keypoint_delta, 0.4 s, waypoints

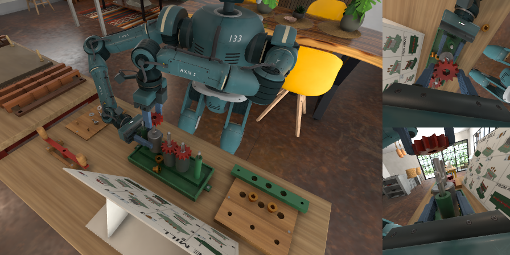R -104 564 483, 85 1 -53, -53 -1 -85, 47. L -98 455 481, 0 100 -1, 38 1 93, 56. Base. Camera 1475, 3 72 70, 100 -5 0

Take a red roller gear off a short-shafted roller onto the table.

R501499500494497492504497509 L544490494495500491503500509 B500500500
